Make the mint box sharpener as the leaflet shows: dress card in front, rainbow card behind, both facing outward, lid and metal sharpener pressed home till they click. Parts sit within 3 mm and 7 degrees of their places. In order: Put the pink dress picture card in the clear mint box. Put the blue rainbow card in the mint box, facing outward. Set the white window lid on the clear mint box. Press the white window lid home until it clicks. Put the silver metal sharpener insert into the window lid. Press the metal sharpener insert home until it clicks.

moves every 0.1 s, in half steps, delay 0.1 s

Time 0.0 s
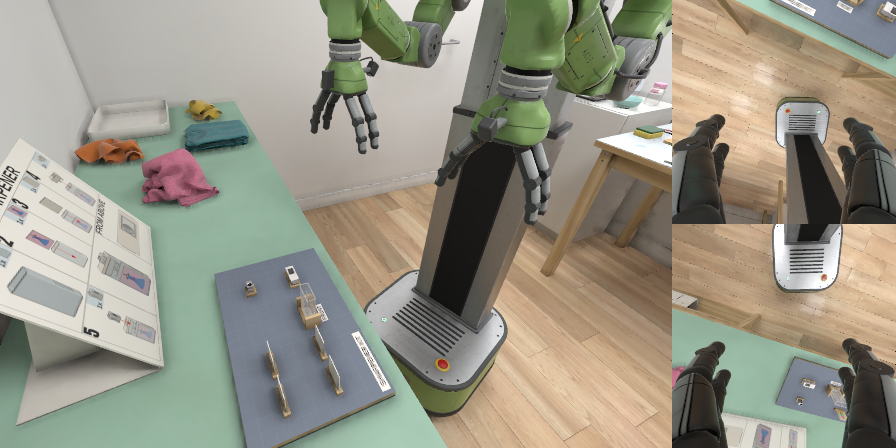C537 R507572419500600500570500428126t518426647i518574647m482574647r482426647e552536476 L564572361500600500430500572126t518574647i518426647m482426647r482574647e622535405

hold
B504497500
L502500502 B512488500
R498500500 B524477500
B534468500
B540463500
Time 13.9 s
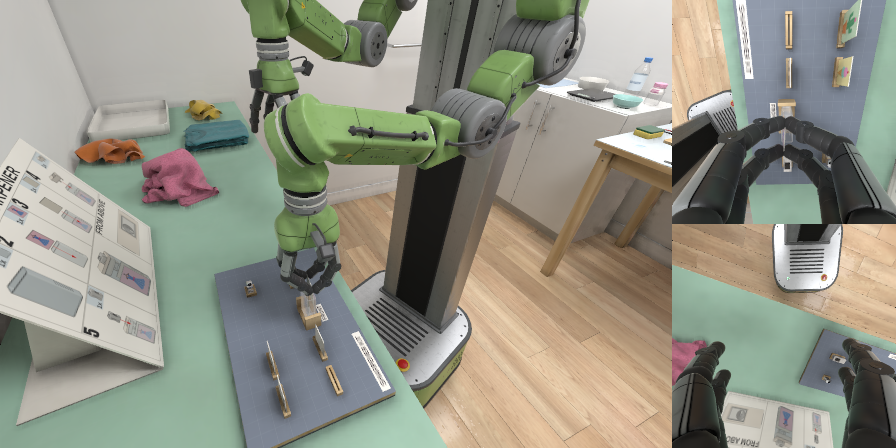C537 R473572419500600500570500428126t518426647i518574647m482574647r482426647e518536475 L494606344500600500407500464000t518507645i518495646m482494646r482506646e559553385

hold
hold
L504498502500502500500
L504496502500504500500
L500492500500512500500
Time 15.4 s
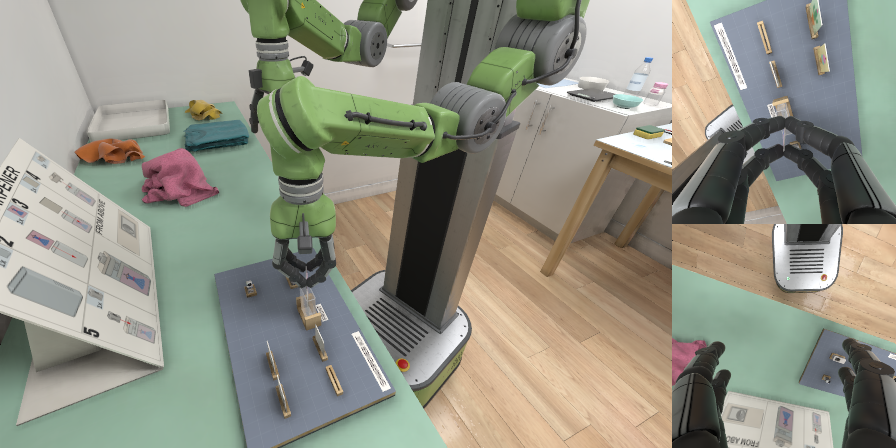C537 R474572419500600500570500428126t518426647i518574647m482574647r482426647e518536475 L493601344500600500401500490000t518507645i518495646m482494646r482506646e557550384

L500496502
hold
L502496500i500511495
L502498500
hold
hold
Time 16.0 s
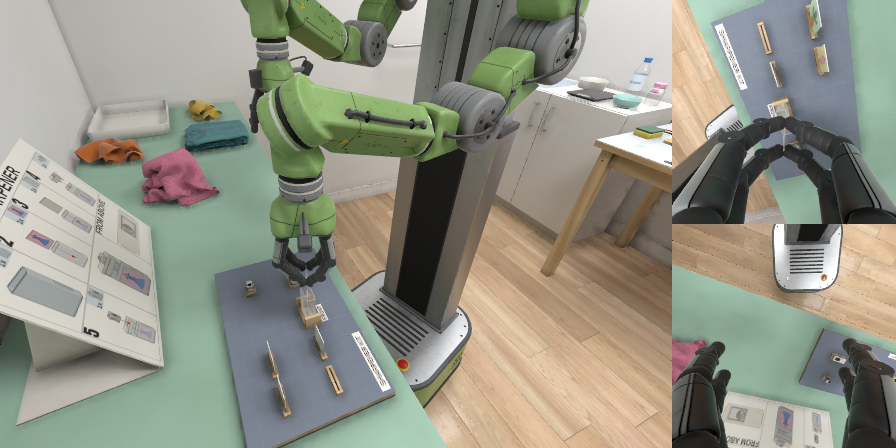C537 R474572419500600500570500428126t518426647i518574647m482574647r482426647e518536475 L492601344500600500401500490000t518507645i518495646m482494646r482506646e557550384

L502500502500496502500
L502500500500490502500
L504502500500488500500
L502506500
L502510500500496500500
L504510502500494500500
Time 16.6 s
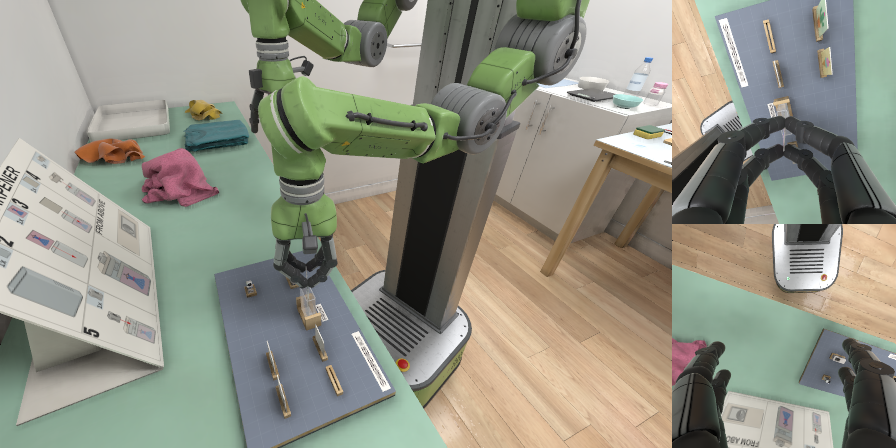C537 R474572419500600500570500428126t518426647i518574647m482574647r482426647e518536475 L493602344500600500401500483000t518507645i518495646m482494646r482506646e557551384

L506508502500488500500
L506508504498480500500
L506508504498476500500
L508510505500474500500
L508510503500476500500
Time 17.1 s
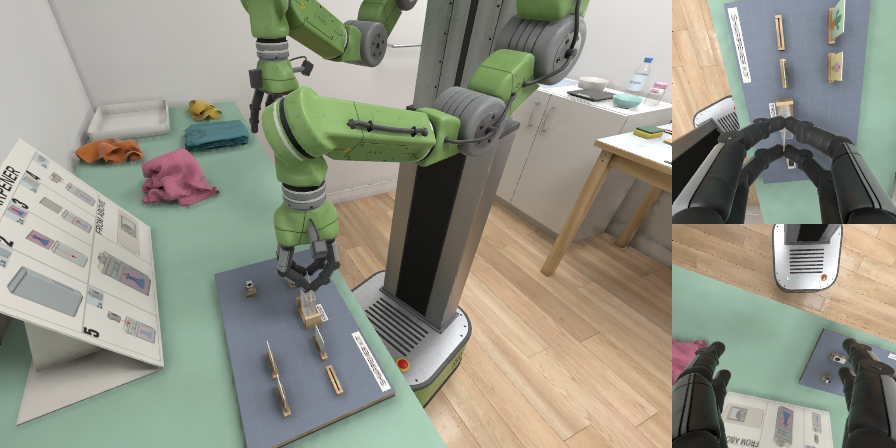C537 R474572419500600500570500428126t518426647i518574647m482574647r482426647e518536475 L494605344500600499405500468000t518507645i518495646m482494646r482506646e559553385

L506510502500484500500
L502508502
L500508500
L500508500
L502506500
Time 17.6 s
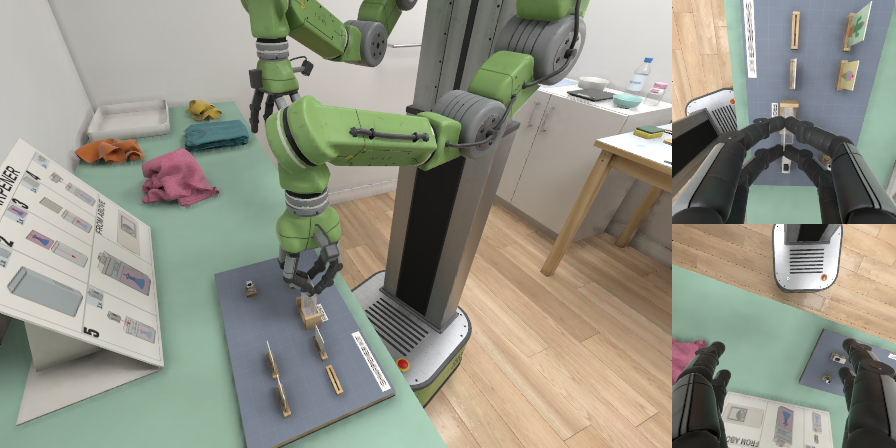C537 R474572419500600500570500428126t518426647i518574647m482574647r482426647e518536475 L494607345500600500409500459000t518507645i518495646m482494646r482506646e559554385

hold
hold
hold
hold
Lt500495498i500507497m500507497r500492497
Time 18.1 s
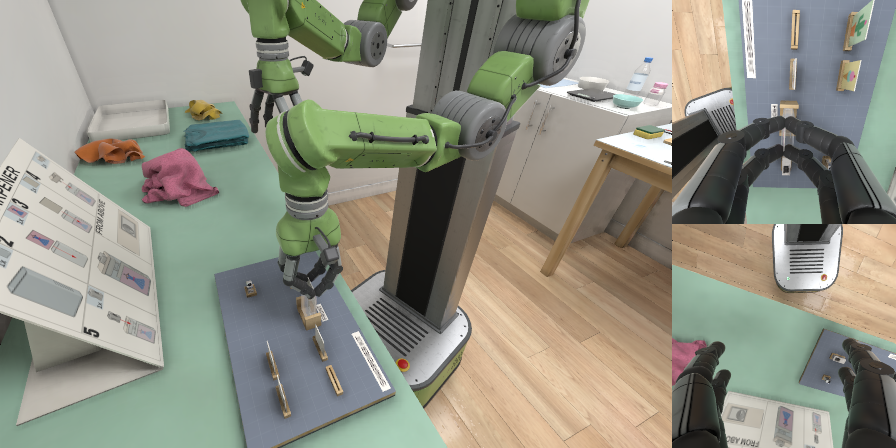C537 R474572419500600500570500428126t518426647i518574647m482574647r482426647e518536475 L494608344500600500409500459000t518507646i518494646m482494646r482506646e559554385

Lt500499500i500501500m500501500r500499500
Lt500501500i500499500m500499500r500501500
Lt500502500i500499500m500499500r500501500
Lt500502499i500498499m500498499r500502499
Lt500503500i500498500m500498500r500502500
Lt500503500i500496500m500496500r500504500
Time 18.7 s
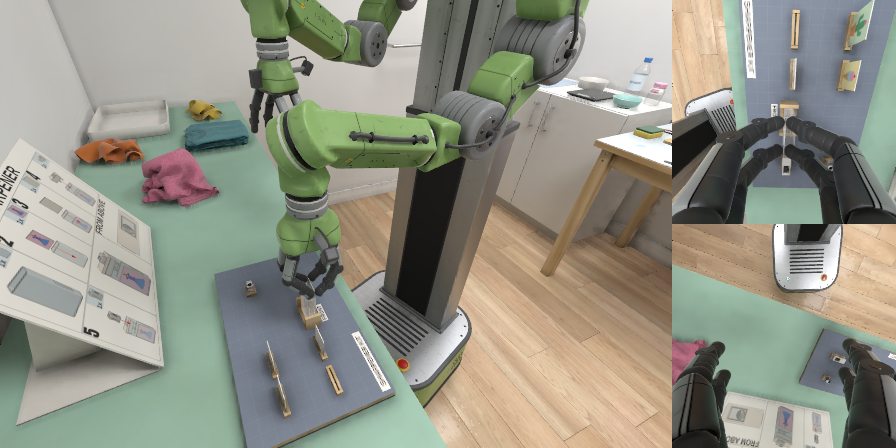C537 R474572419500600500570500428126t518426647i518574647m482574647r482426647e518536475 L494608344500600500409500459002t518510645i518492646m482491646r482509646e559554385

Li500495500m500496500r500504500
Lt500502500i500495500m500496500r500504500
hold
Lt500502501
L502494502m500499501
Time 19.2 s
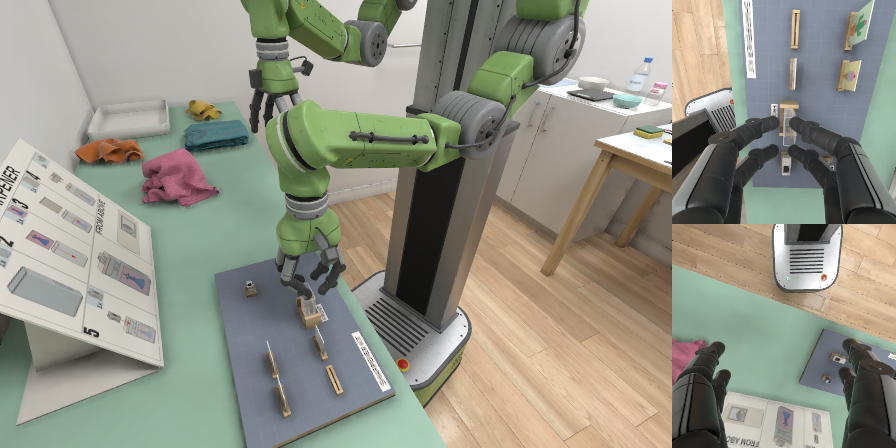C537 R474572419500600500570500428126t518426647i518574647m482574647r482426647e518536475 L494608344500600500409500459010t518513646i518487646m482487646r482513646e559554385

L502488500
L502482498
L503482488
L508488475
L511494459
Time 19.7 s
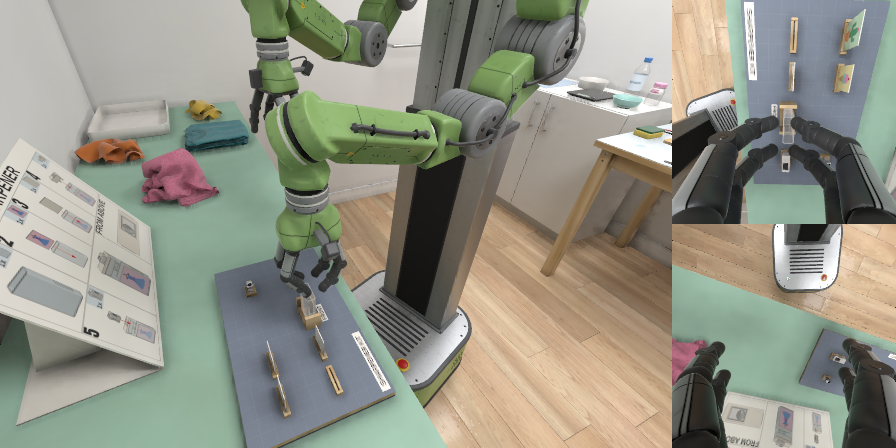C537 R474572419500600500570500428126t518426647i518574647m482574647r482426647e518536475 L495605342500600500409500459012t518514647i518486646m482486647r482514646e558553384

L514498447
L516502445
L516512449500502502500
L511524461
L508534477
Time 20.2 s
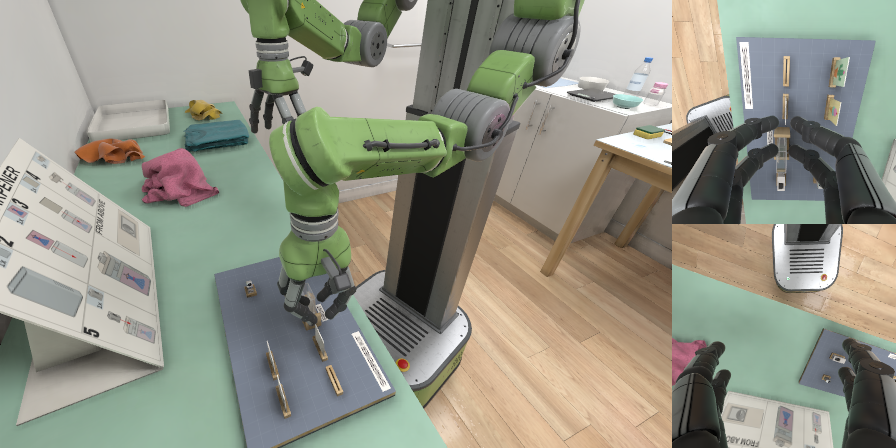C537 R474572419500600500570500428126t518426647i518574647m482574647r482426647e518536475 L498607329500600500408500460012t518514647i518486646m482486647r482514646e557552378

L505534490
L502528498498500500500
L500518502
L502508502
hold
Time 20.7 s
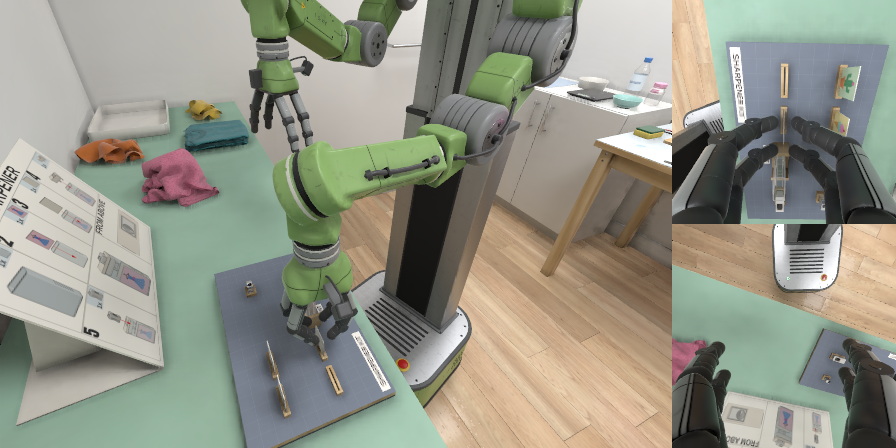C537 R474572419500600500570500428126t518426647i518574647m482574647r482426647e519536475 L498614327500600500408500460012t518514647i518486646m482486647r482514646e557553378

hold
L502508502
L500518502
L500520500
L502514500
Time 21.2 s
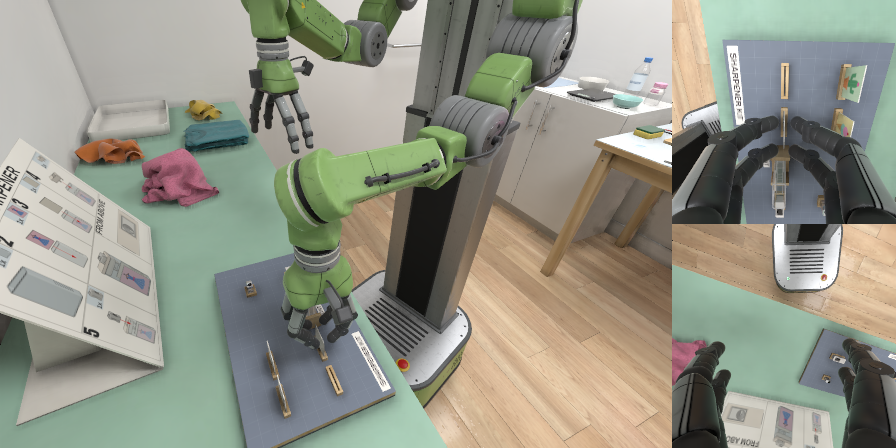C537 R474572419500600500570500428126t518426647i518574647m482574647r482426647e518536475 L498617327500600500408500460012t518514647i518486646m482486647r482514646e557554378

L502506500
L502502502
hold
Lt500497500i500502501m500504500r500498501
Lt500495500i500504501m500506500r500496501
Lt500495500r500496500
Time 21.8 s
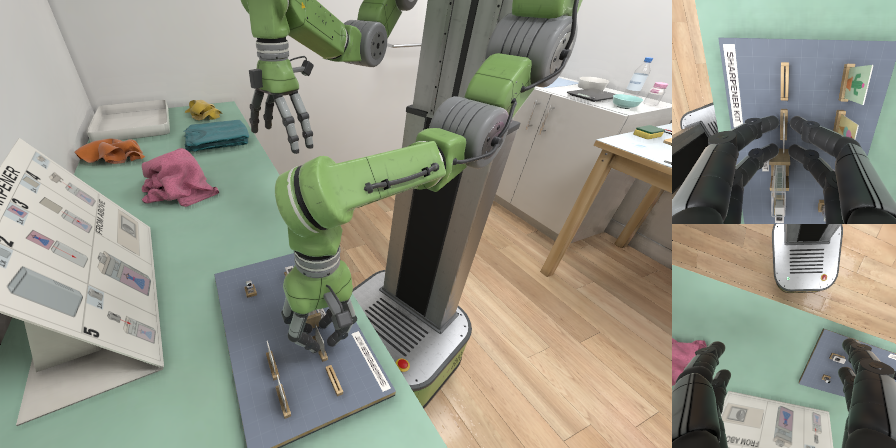C537 R474572419500600500570500428126t518426647i518574647m482574647r482426647e519536475 L498618327500600500408500460008t518512647i518487647m482489647r482512647e557554378

Lt500495500i500506500m500506500r500494500
Lt500495500i500506500m500506500r500494500
Lt500495500i500506500r500495500
Lt500498499i500504498m500505498r500496498
Lt500495497i500509495m500509495r500491495
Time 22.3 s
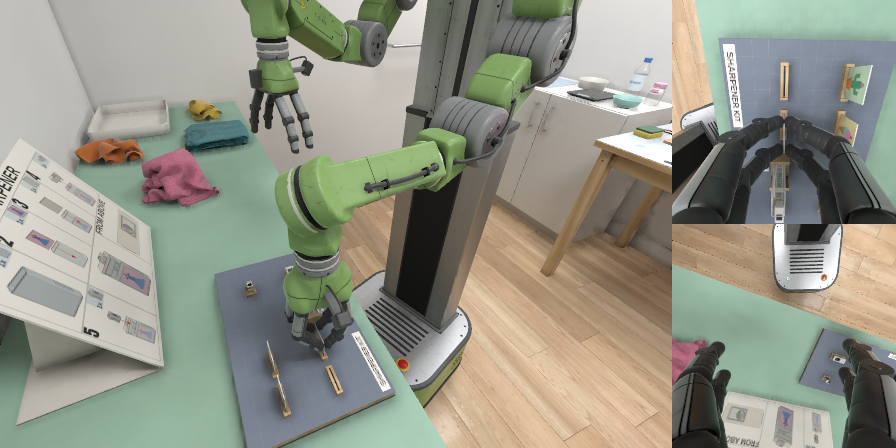C537 R474572419500600500570500428126t518426647i518574647m482574647r482426647e518536475 L498618327500600500408500460000t518507647i518492648m482493648r482508648e557554378

Lt500492495i500514492m500514492r500487493
Li500512493m500513493
hold
Li500511495
hold
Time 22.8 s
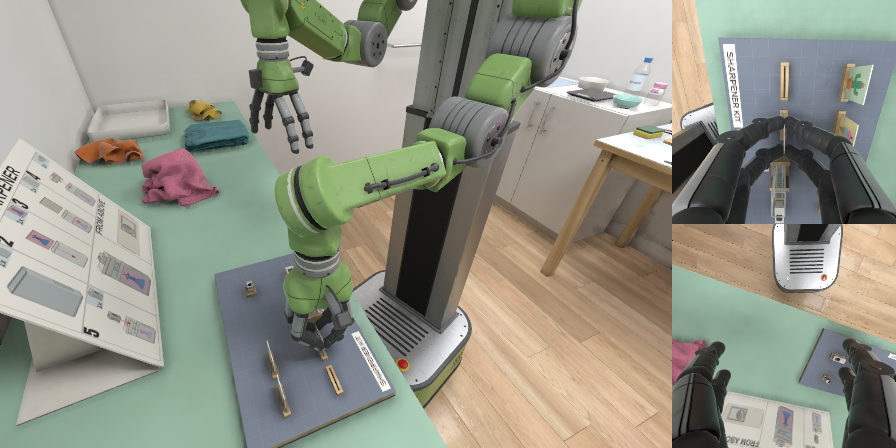C537 R474572419500600500570500428126t518426647i518574647m482574647r482426647e518536475 L498618327500600500408500460000t518506646i518494646m482495646r482507646e557554378

hold
L502488502
L502474502
L502456500500496500500
L500442500500488500500
L500436504500468500500
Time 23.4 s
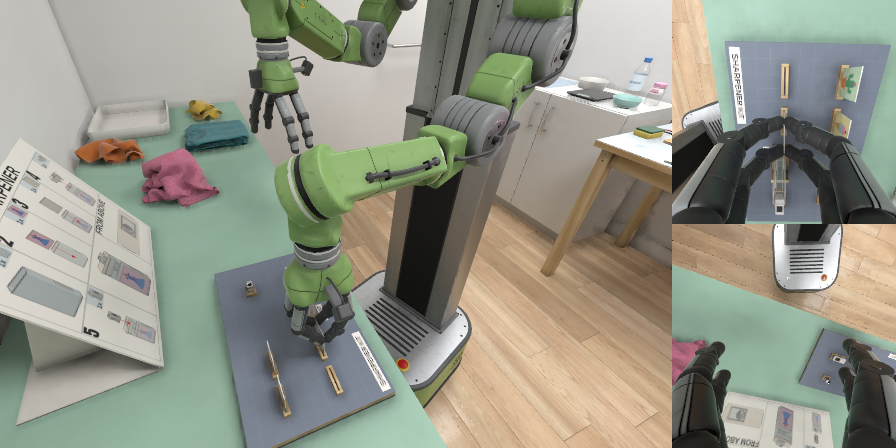C537 R474572419500600500570500428126t518426647i518574647m482574647r482426647e518536475 L498611327500600499409499458000t518506646i518494646m482495646r482507646e557552378

L497438508500444500500
L497450514502418498500
L494466520502400498500
L492482523500390500500
L492494527500388500500
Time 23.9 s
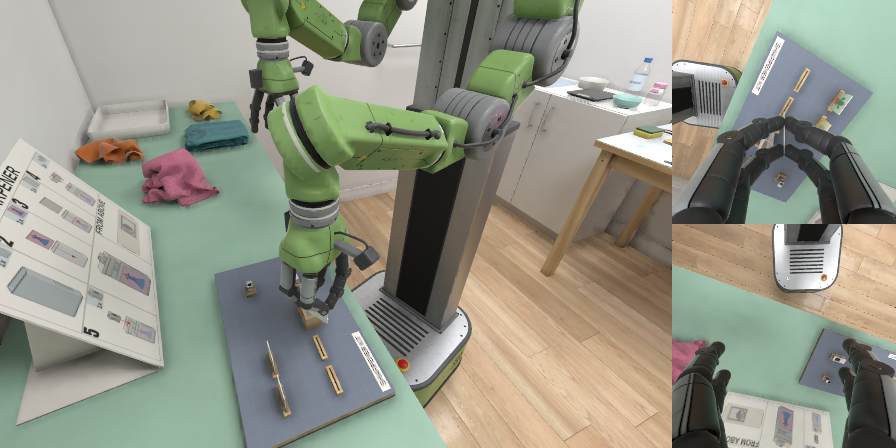C537 R474572419500600500570500428126t518426647i518574647m482574647r482426647e518536475 L497599330500600499454499411000t518506646i518494646m482495646r482507646e556552379

L491498531502386500500
L489498531502388500500
L489500531500388500500
L491500531500386500500
L492500529502386500500
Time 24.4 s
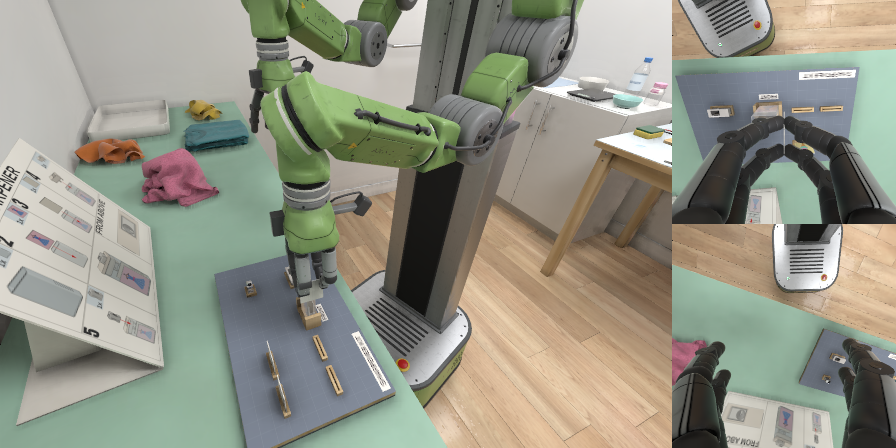C537 R474572419500600500570500428126t518426647i518574647m482574647r482426647e518536475 L494599338500600499552499415000t518506646i518494646m482495646r482507646e556555382

L492498525502388500500
L494500520500390500500
L497504516500396500500
L499506510502418500500
L500508506502444500500
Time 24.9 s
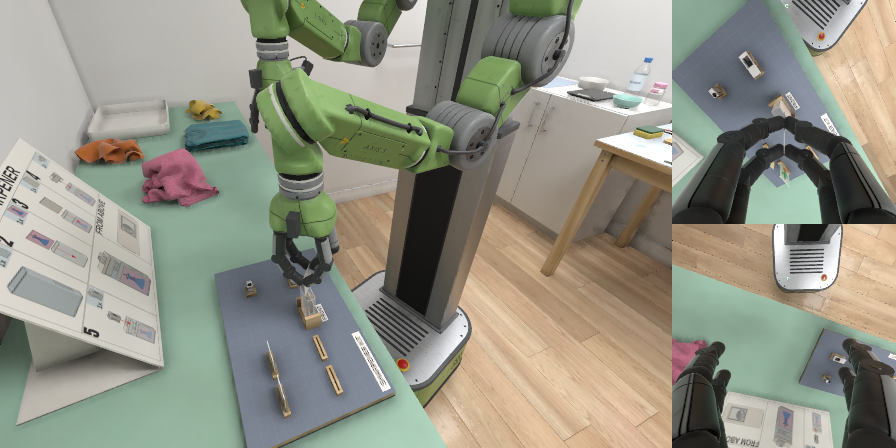C537 R474572419500600500570500428126t518426647i518574647m482574647r482426647e518536475 L493599343500600500600500496000t518506646i518494646m482495646r482507646e555558383

L500506502500470500500
L502504502
hold
hold
hold
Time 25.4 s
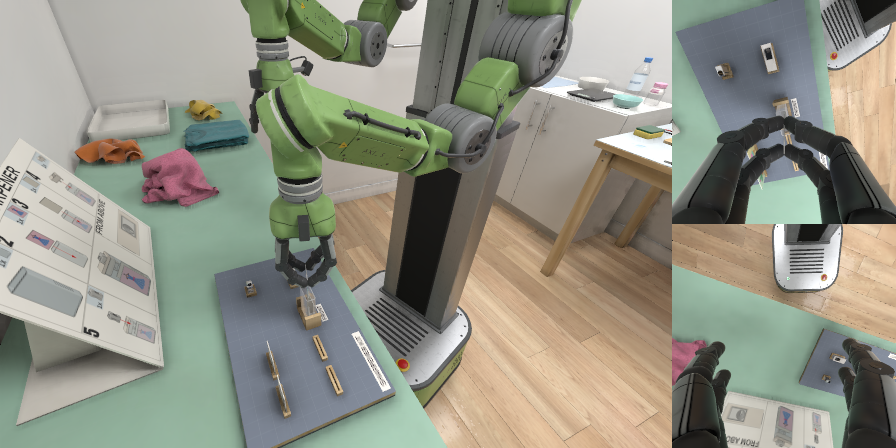C537 R474572419500600500570500428126t518426647i518574647m482574647r482426647e518536475 L492601344500600500599500515000t518506646i518494646m482495646r482507646e555559383

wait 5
L502500500
L500502500500502500500
L500504500
L502506500500502500500
L502508500500500500500
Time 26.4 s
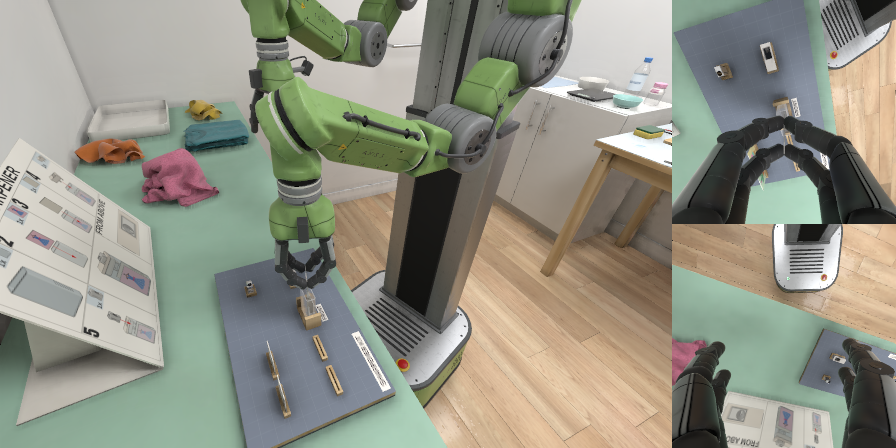C537 R474572419500600500570500428126t518426647i518574647m482574647r482426647e518536475 L492602344501600500599499513000t518506646i518494646m482495646r482507646e555559383

L500510500500494500500
L498510500500488502500
L498508500500480502500
L498508500500476500500
L496508498498474500500
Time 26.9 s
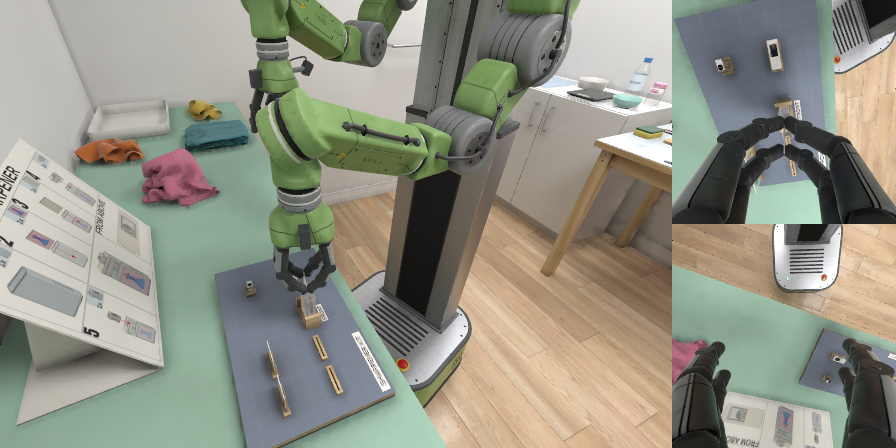C537 R474572419500600500570500428126t518426647i518574647m482574647r482426647e518536475 L492605343500600501596500526000t518506646i518494646m482495646r482507646e555559383

L496508498498476500500
L498508500500482500500
L500508500
L502510500
L502508502
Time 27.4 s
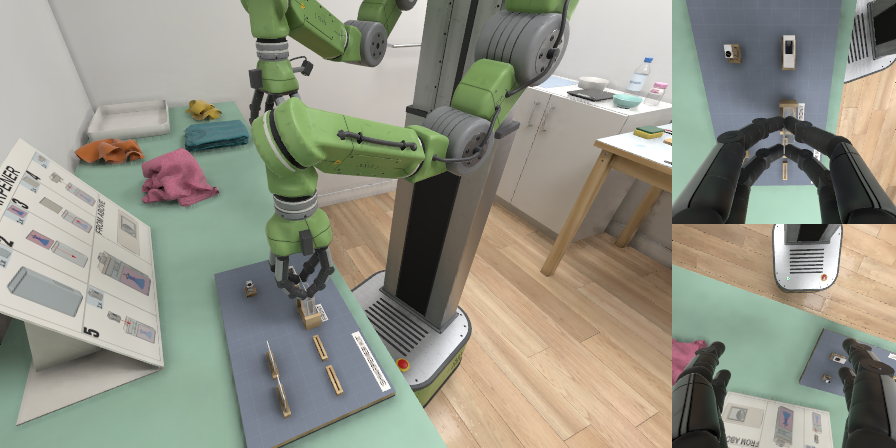C537 R473572419500600500570500428126t518426647i518574647m482574647r482426647e518536475 L491607343501600500592499538000t518506646i518494646m482495646r482507646e555560383

L504506502
hold
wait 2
Lt500495498i500507497m500508496r500492496
Lt500499499i500502499m500502499r500498499
Lt500501500i500499500m500499500r500501500
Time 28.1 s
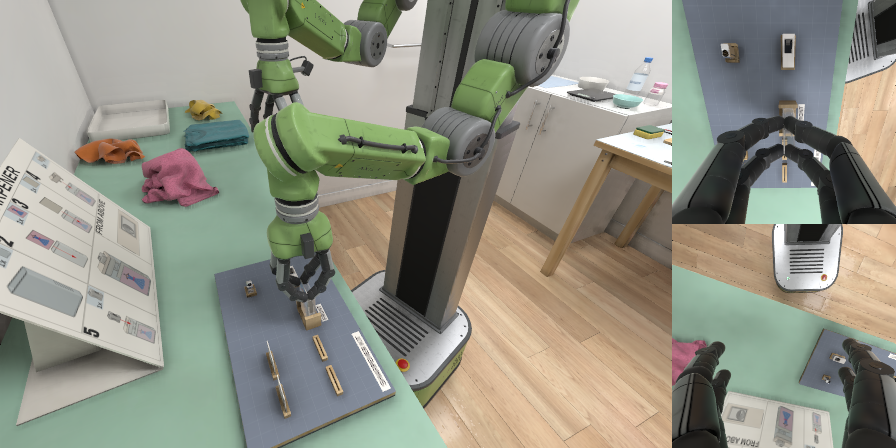C537 R474572419500600500570500428126t518426647i518574647m482574647r482426647e518536475 L491608343501600500592499538000t518507646i518493646m482494647r482508646e555560383

Lt500502500i500499500m500499500r500501500
Lt500502500i500498500m500498500r500502500
Lt500502500i500498500m500498500r500502500
Lt500505500i500495500m500493500r500505500
Li500495500
hold
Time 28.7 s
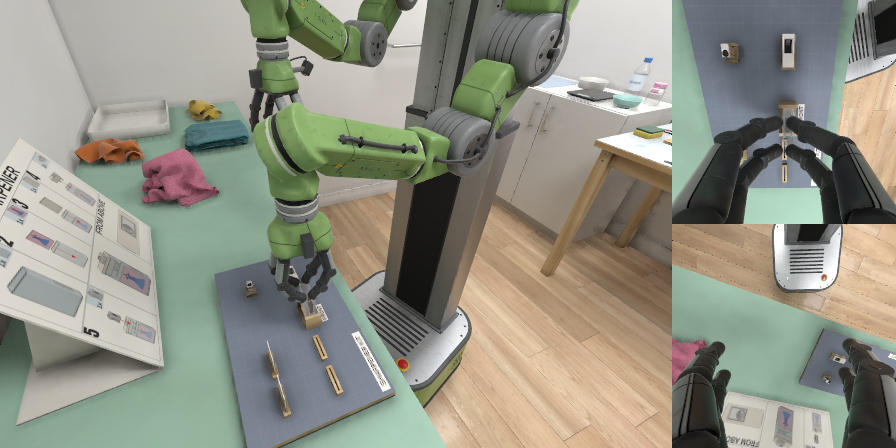C537 R474572419500600500570500428126t518426647i518574647m482574647r482426647e518536475 L491608343501600500592499538006t518511646i518489646m482489647r482511647e555560383

Lt500502500r500502500
L500496502
L500492502
L502488502
L502484504
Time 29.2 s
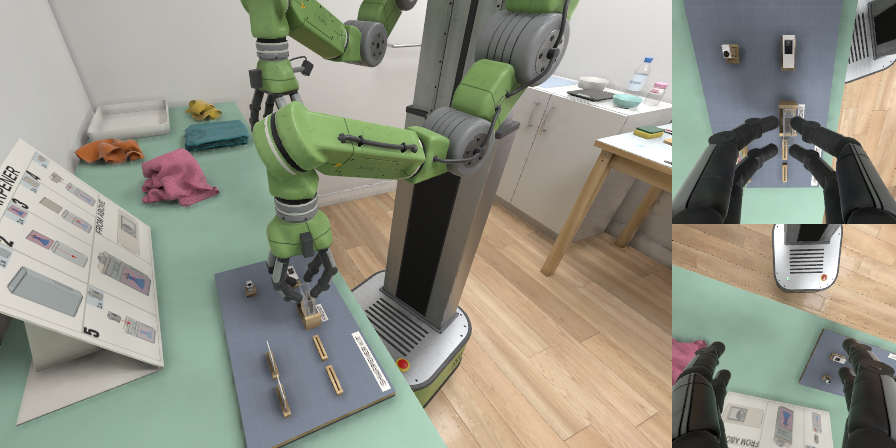C537 R474572419500600500570500428126t518426647i518574647m482574647r482426647e518536475 L491607343501600500592499538012t518514646i518486647m482486647r482514647e555560383

L497482516t500504500i500495500m500496500r500504500
L489486535t500506500i500494500m500494500r500506500
L481494557500498500500
L474502570
L474514578500498500500
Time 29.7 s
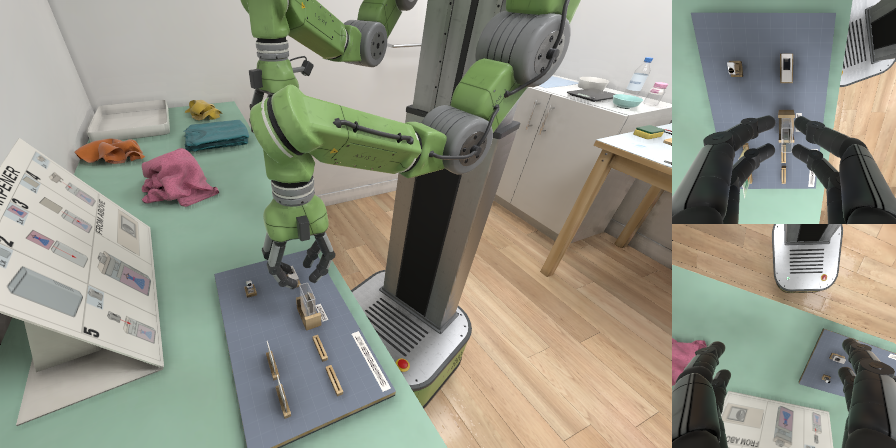C537 R474572419500600500570500428126t518426647i518574647m482574647r482426647e518536475 L488605352500600500592500539022t518520646i518481647m482480647r482519647e554560387

L476530572
L481542559
L487550537502498502500
L495548518
L502540504
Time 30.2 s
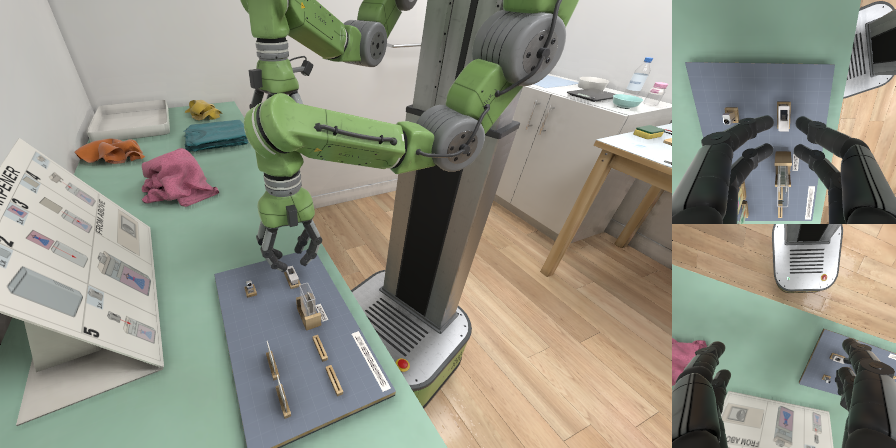C537 R473572419500600500570500428126t518426647i518574647m482574647r482426647e518536475 L482615366501600500592499540024t518520646i518480647m482480647r482520647e554562391

L502526500
L504512500
hold
L502498500
hold
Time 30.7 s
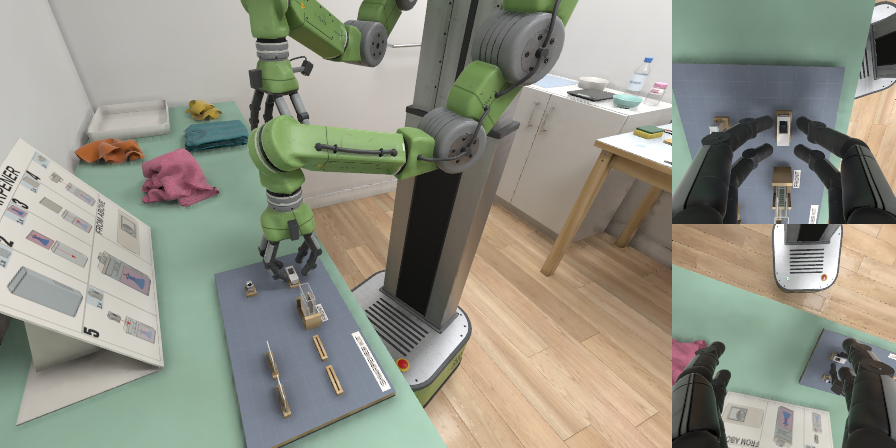C537 R474572419500600500570500428126t518426647i518574647m482574647r482426647e518536475 L482619367500600501592500540024t518520646i518480647m482480647r482520647e555563391

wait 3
L502500498
hold
hold
L502508502
L502516502
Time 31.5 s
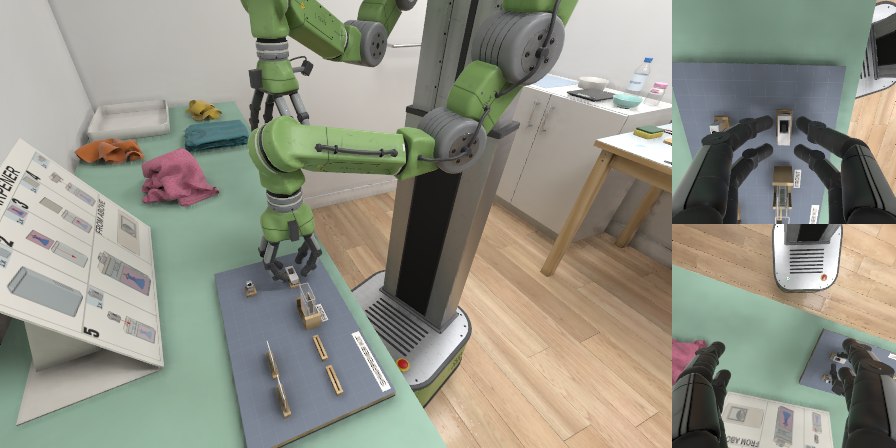C537 R473572419500600500570500428126t518426647i518574647m482574647r482426647e518536475 L482620366500600501592500540024t518520646i518480647m482480647r482520647e555563391

L502516502
L502512500
hold
hold
hold
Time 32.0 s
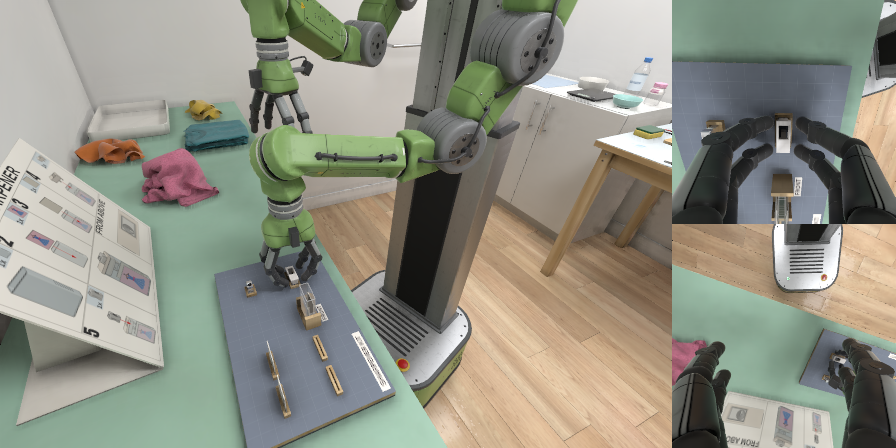C537 R473572419500600500570500428126t518426647i518574647m482574647r482426647e518536475 L483623366500600501592500540024t518520646i518480647m482480647r482520647e555563391

Lt500496501i500505500m500506500r500495500
hold
Lt500495500i500505500m500506500r500495500
Lt500494500i500505500m500506500r500495500
Lt500494500i500505500m500506500r500495500
Lt500498499i500503499m500504498r500496499
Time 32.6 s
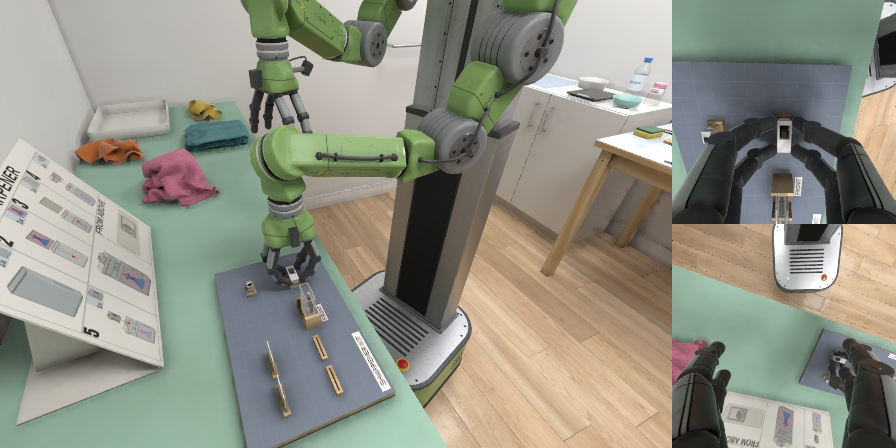C537 R473572419500600500570500428126t518426647i518574647m482574647r482426647e518536475 L483623366500600501592500540013t518515647i518485647m482486648r482515647e555563391

Lt500493496i500512495m500512494r500489495
Lt500489494i500519491m500519491r500482491
Lt500486493i500520490m500521490r500480490
Lt500487494i500519491m500520491
Lr500481492
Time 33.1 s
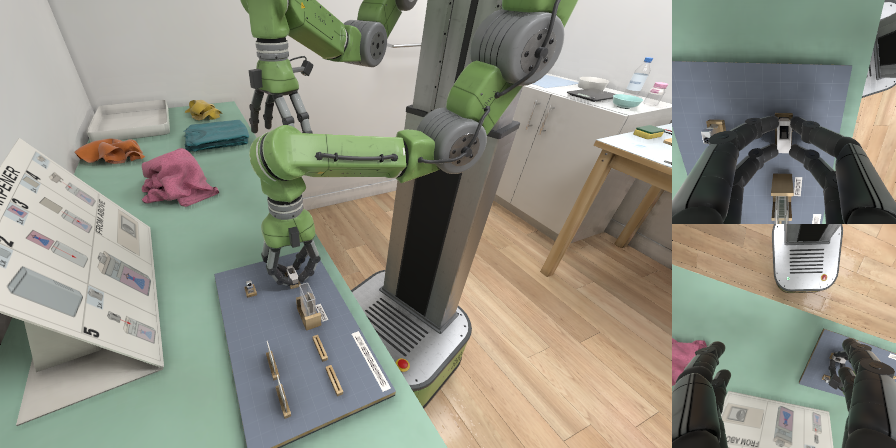C537 R473572419500600500570500428126t518426647i518574647m482574647r482426647e518536475 L483623366500600501592500540010t518513646i518487646m482487646r482513646e555563391

hold
hold
L502488500
L502474500
L502456498
L507444493
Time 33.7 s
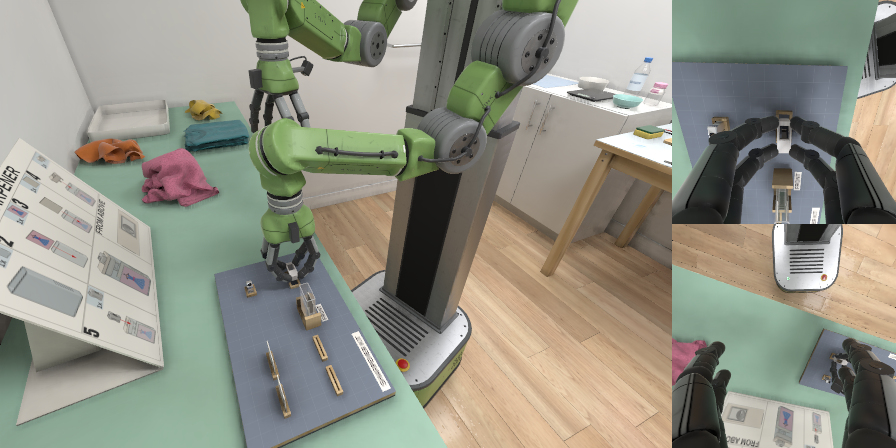C537 R473572419500600500570500428126t518426647i518574647m482574647r482426647e518536475 L483618366500600500592500540010t518513646i518487646m482487646r482513646e555563391

L514438475
L522440456
L529450438
L534466426
L534484426
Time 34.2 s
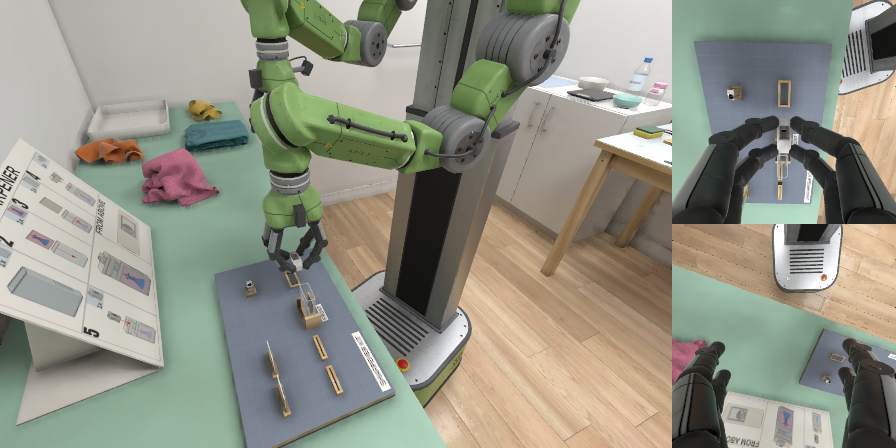C537 R473572419500600500570500428126t518426647i518574647m482574647r482426647e518536475 L488605354499600501592500540010t518513646i518487646m482487646r482513646e555561387

L529498436
L519506457
L512510479
L506508494
L502506500
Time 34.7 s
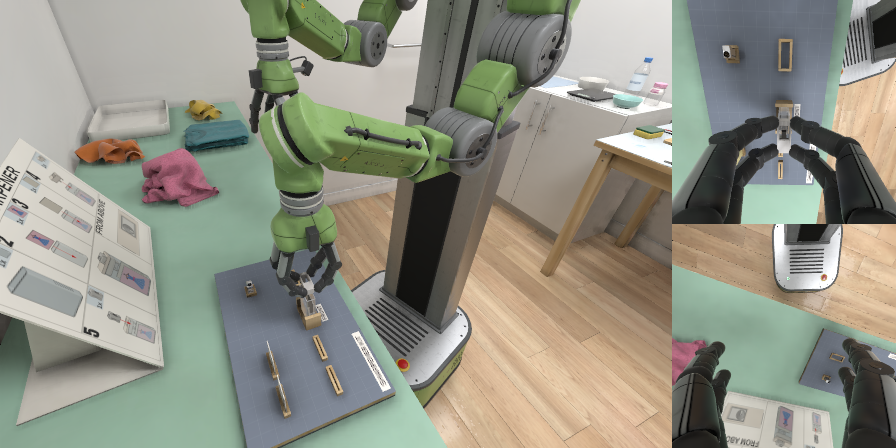C537 R474572419500600500570500428126t518426647i518574647m482574647r482426647e519536475 L493606343500600501592500540010t518513646i518487646m482487646r482513646e556560383

hold
hold
hold
L502502500
L502506500
L502508500500502500500
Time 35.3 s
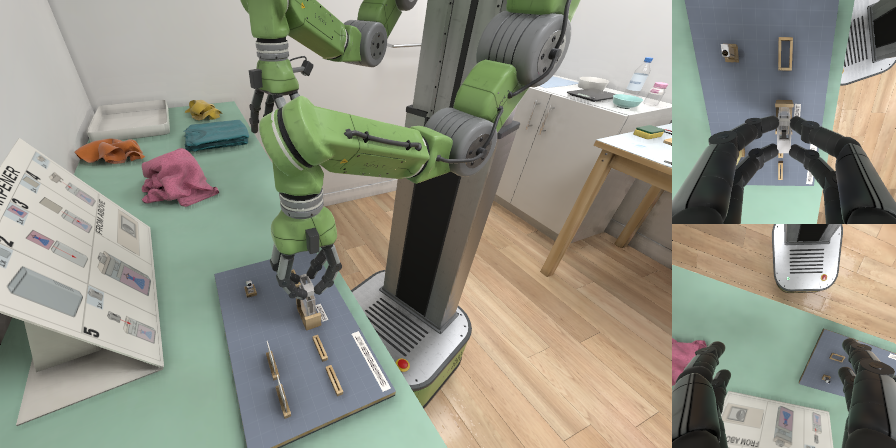C537 R474572419500600500570500428126t518426647i518574647m482574647r482426647e518536475 L493607344500600501592500540010t518513646i518487646m482487646r482513646e556561384

L502508500
L500506500
L500506500
L502506500
L502506502
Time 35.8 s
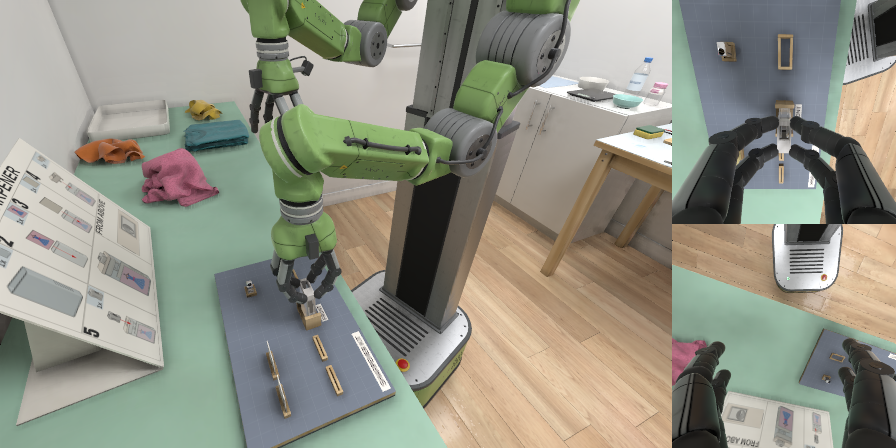C537 R474572419500600500570500428126t518426647i518574647m482574647r482426647e518536475 L492609343500600501592499539010t518513646i518487646m482487646r482513646e556561384

L502504502
hold
L502500500
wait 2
Lt500494498i500510496m500510496r500490496
Lt500501500i500501500m500501500r500499500
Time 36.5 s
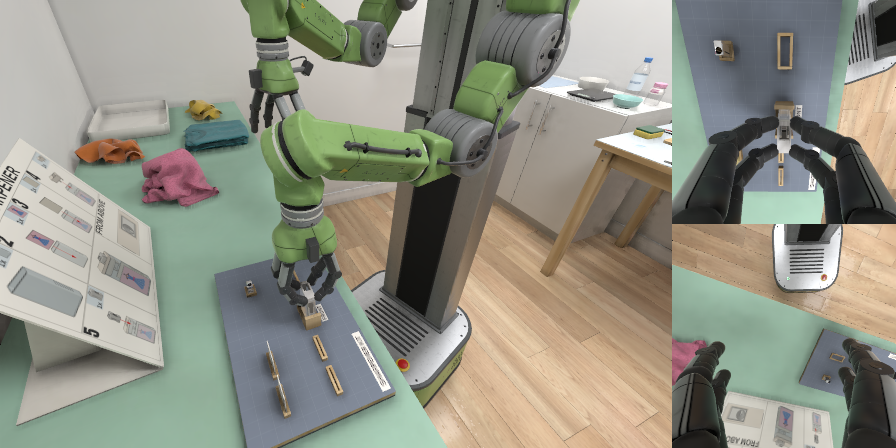C537 R474572419500600500570500428126t518426647i518574647m482574647r482426647e518536475 L492610343500600501592500539010t518513646i518487646m482487646r482514646e557561384

Li500499500m500499500r500501500
Lt500501500i500498500m500498500r500501500
Lt500501500i500498500m500498500r500502500
Lt500502500i500498500m500498500r500502500
hold
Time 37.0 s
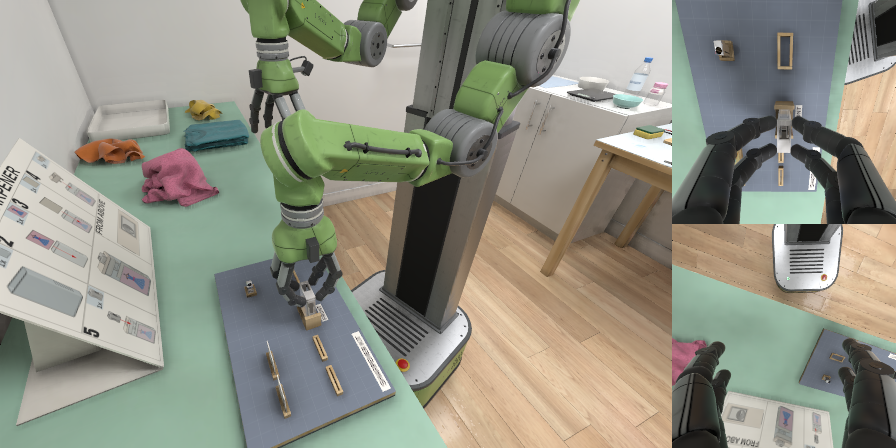C537 R474572419500600500570500428126t518426647i518574647m482574647r482426647e518536475 L492610343500600501592500539016t518516647i518484647m482484647r482516647e557561384

Li500498500m500498500
Lt500501500r500501500
Lr500501500
L502494502t500501500
L502488502
L502484500
L502484502
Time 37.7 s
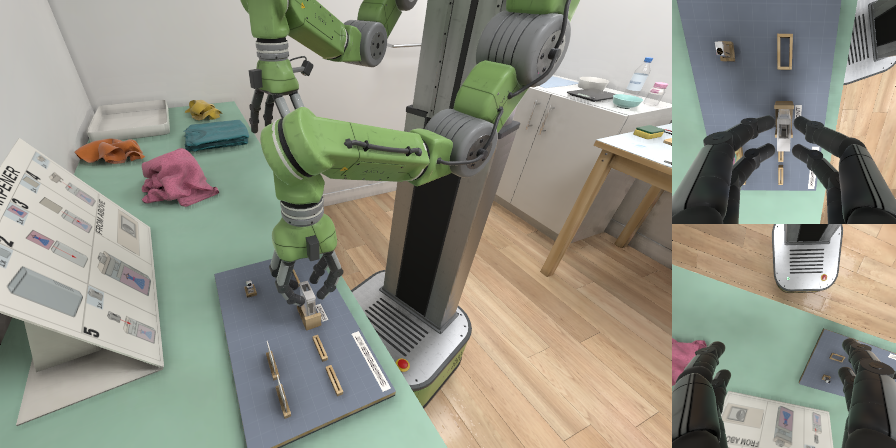C537 R474572419500600500570500428126t518426647i518574647m482574647r482426647e518536475 L492609343500600501592500539020t518518647i518482647m482482647r482518647e556561384

L502484502t500495500i500505500m500506500r500495500
L500486502
Lt500495500i500505500m500506500r500495500
Lt500495500i500505500m500506500r500495500
L502502502500498500500t500495500i500505500m500506500r500495500
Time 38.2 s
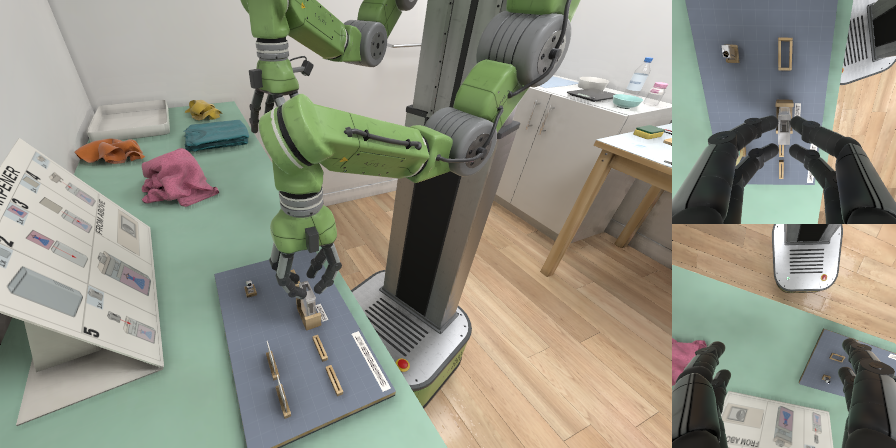C537 R474572419500600500570500428126t518426647i518574647m482574647r482426647e518536475 L492606343500600501592500539010t518513646i518487647m482488647r482513647e556560383

Lt500495500i500505500m500506500r500495500
L502502500t500495500i500505500m500506499r500494500
Lt500495500i500505500r500494500
Lt500498499i500504498m500505498r500496498
Lt500494497i500510495m500511495r500490495
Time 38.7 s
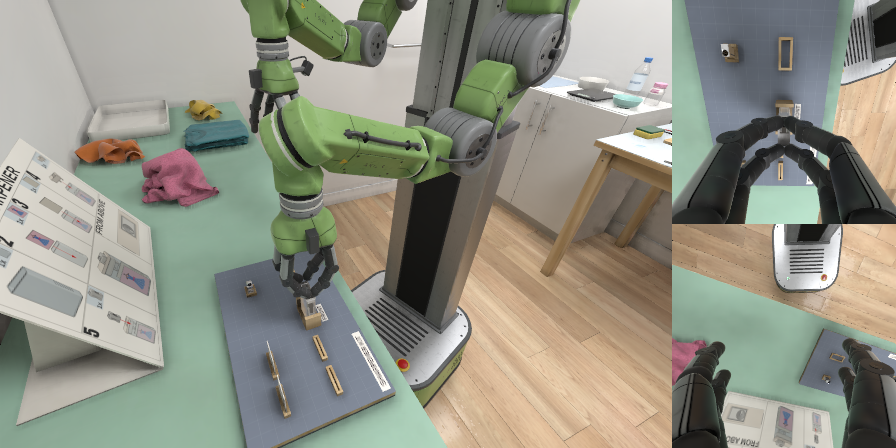C537 R474572419500600500570500428126t518426647i518574647m482574647r482426647e518536475 L492607343500600501592500540000t518506647i518492647m482494647r482507648e556560383

Li500510496m500511496
L502502502t500496499i500506499m500507498r500494498
L502506502i500505499m500506498
L504508502i500505498
L504508502
